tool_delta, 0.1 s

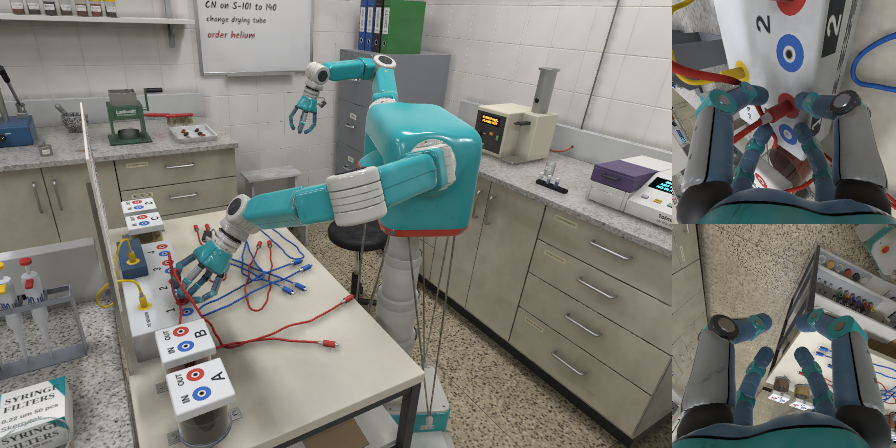R -122 404 1641, -29 96 -3, 9 0 -100, 34, tips 0 -24 124, 24 0 123, 0 24 123, -24 0 123. L -301 558 777, -58 75 -32, 12 47 87, 33, tips 0 21 122, 27 0 124, 0 -25 123, -22 0 122. Base. Camera 649, 2 44 90, 100 -4 0

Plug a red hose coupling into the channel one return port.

R499500500500500500501i500500500m500500500r500500500 L500500498500499500506t500506502i501500500m500500500r496500501 B500500500
